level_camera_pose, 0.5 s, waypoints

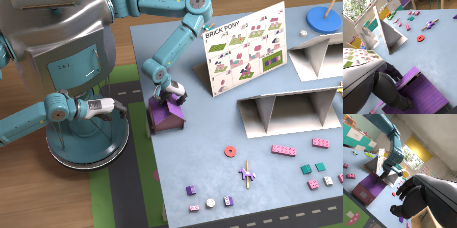R -148 1103 653, 37 93 10, 90 -38 22, 29, tips 15 25 124, 21 69 125, 4 69 125. L 49 1240 799, -18 98 -5, -95 -19 -24, 61, tips 15 -5 125, 21 -79 125, 4 -82 125. Base. Camera 1363, 4 86 52, 100 -4 0
R463776413537593510590462522029t500500500i500500500m500500500 L512810450482598495405481476061t500500500i500500500m500500500 B500500500

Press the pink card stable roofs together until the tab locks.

R463776413537592509590462521029 L512811450483598496405482476041t500493500i500506500m500505500
